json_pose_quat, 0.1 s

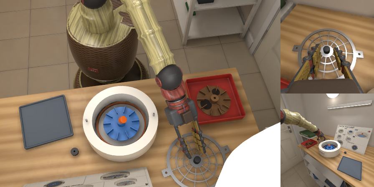R 612 559 62, 51 48 -71, 69 -72 0, 37. Camera 942 459 1025, -45 -12 -88, -25 97 0
{"arm": {"position": [0.612, 0.559, 0.062], "rotation": [0.140, -0.859, -0.345, -0.351], "gripper": 0.037}}

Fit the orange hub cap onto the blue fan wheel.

{"arm": {"position": [0.619, 0.568, 0.047]}}
